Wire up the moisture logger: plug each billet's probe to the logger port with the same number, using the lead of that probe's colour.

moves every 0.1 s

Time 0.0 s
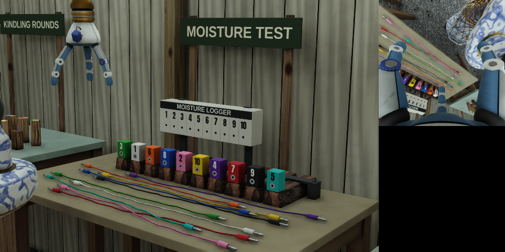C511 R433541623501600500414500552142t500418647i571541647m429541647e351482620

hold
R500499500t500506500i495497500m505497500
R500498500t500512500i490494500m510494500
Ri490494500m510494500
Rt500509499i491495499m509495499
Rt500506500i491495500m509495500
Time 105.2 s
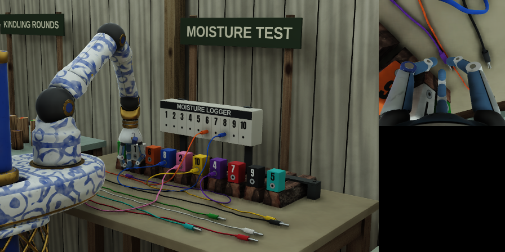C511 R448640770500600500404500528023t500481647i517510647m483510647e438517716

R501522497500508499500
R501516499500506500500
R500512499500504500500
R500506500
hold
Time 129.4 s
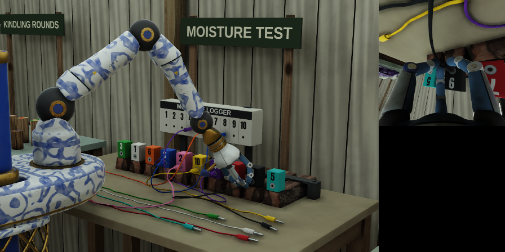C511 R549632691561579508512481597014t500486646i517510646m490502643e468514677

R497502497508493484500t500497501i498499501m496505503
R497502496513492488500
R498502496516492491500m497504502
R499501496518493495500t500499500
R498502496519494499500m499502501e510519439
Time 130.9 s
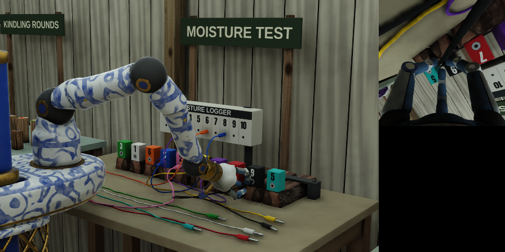C511 R547633688564543564496419558019t500482646i515509647m485509647e475538616

R500500499508500503500t500502500i497498500m502498500
R499499498515500506500t500505500i495497500m504497500
R499500497518501507500
R499501499517501507500t500505500i495497499m505497500
R502501502511501504500i498499499m502499500
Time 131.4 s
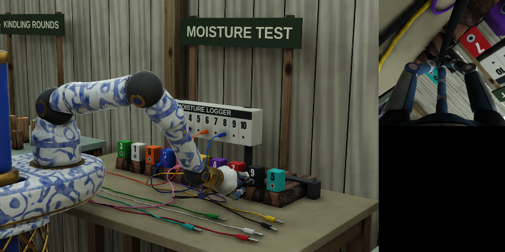C511 R547633687561533572505408538009t500487646i511506647m489506647e473547607

R504501504t500508496i489494494m510494494
R506500507t500502500i498499500m502499500
R507499508t500505498i493496497m507496497
R509499511t500512494i485492491m514492491
R512500515t500520487i476487482m523488482
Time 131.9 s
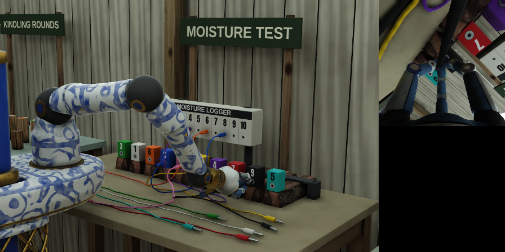C511 R549632689561531573506406534002t500489646i508504645m494503645e474549608

R513501515t500519488i477488483m521489484
R512501513t500517490i479489486m519490486
R512502513t500520488i476488484m522489484
Rt500524485i473487480m525488480
Rt500526483i470486478m527487478
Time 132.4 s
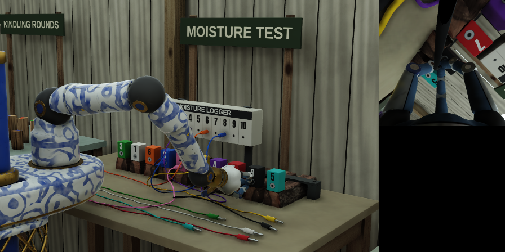C511 R550632691561530573506406534001t500489646i509502643m495500643e475550610

Rt500527482i470486477m527487477
Rt500526483
R507503507t500519488i478490486m519492486
R503502501499501501500t500504497i494500498m503501498e499501498
R501501494497500503500t500493500i507507503m490508503
R500497487495500504500t500491501i509508504m488510504
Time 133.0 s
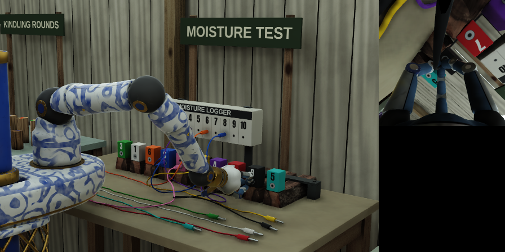C511 R550632691560532573507407535003t500488645i509504644m494503643e474549609

R500488484490500507500t500491501i510508504m487509504
R500479484487501510500t500496501i506505502m494504502
R499479488489505510500i501501500
R496484491492510508500
R495486490493513507500
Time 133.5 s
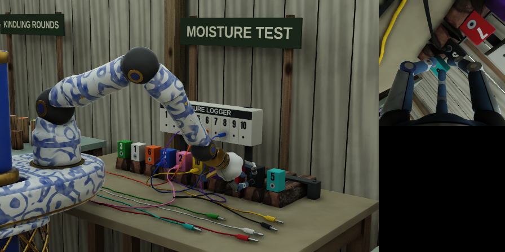C511 R549625683559552562523416549024t500480647i517510647m483510647e470529613

R494486487492515507500
R495487484493516507500
R497489482493517508500
R498492480494517508500
R498494480495517508500
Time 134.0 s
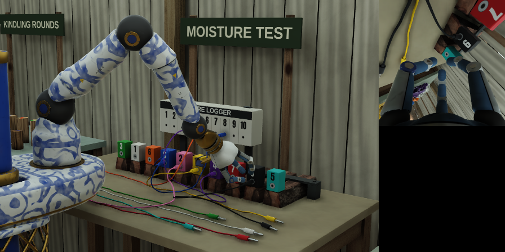C511 R547619674564567537548427548023t500481647i517510646m483510647e465510631

R499495478496517509500
R500497477497517510500
R501498477498516510500
R501499477498516510500
R502501477499516511500
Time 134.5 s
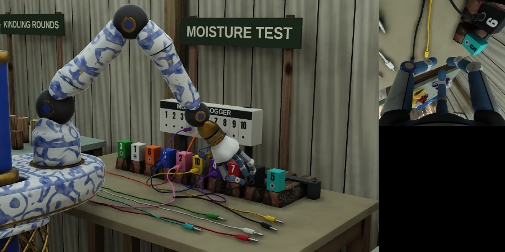C511 R546618661559579516572439533023t500481647i517510646m483510647e461503642

R502502477500515512500
R502503475500515512500
R503503474500514512500
R503504475500514513500
R503505474501514513500
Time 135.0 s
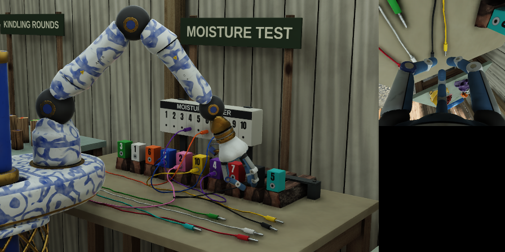C511 R547620648543590503590457511023t500481647i517510646m483510647e464505644

R504507474502513514500
R504507472502513514500
R504509471501513514500
R505511471501512514500
R505514469501512514500
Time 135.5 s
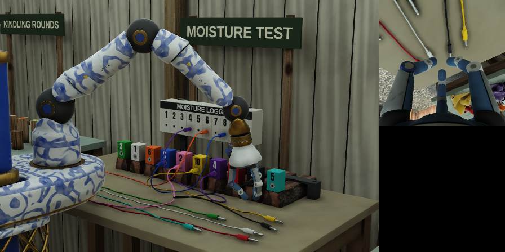C511 R548625633519598499597481487023t500481647i517510646m483510647e472515640

R505516469501511514500
R504517476501509512500
R503516484501507509500
R501509492
hold
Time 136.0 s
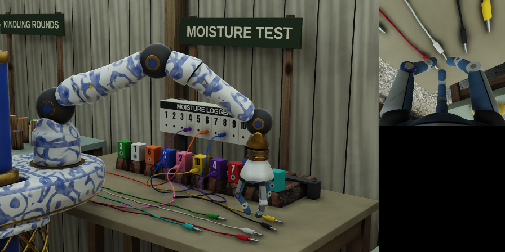C511 R549633622500600500596500473023t500481647i517510646m483510647e480530636

R500500500
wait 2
R500499500
hold
R501499500
hold
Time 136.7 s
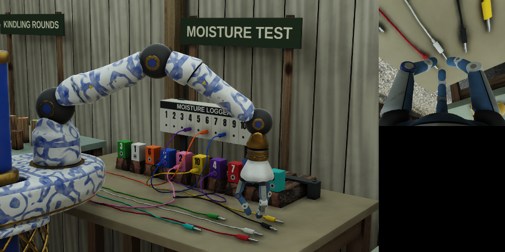C511 R550633622500600500596500473023t500481647i517510646m483510647e480530636

R500499500
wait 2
R492505506
R484511512
R484519512
R490525508500501500500
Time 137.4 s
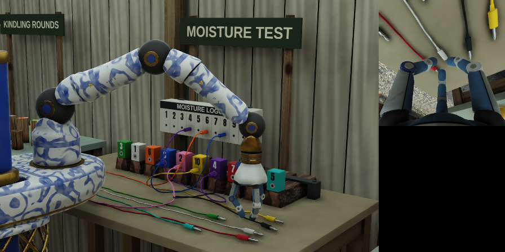C511 R545637626500600500596500473023t500481647i517510646m483510647e479528637

R495526504
R497522502
R499516501
R499512500
R500506500
